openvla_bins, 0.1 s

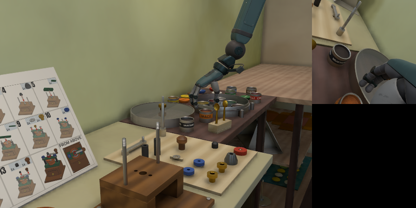R 193 1 1231, 1 97 26, -99 4 -11, 60, tips 15 9 124, 24 84 125, 6 85 125. Base. Camera 1250, -1 -97 -26

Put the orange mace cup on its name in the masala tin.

130 132 130 128 128 128 159 128 128 128 128 128 128 128 128 128 128 128 128
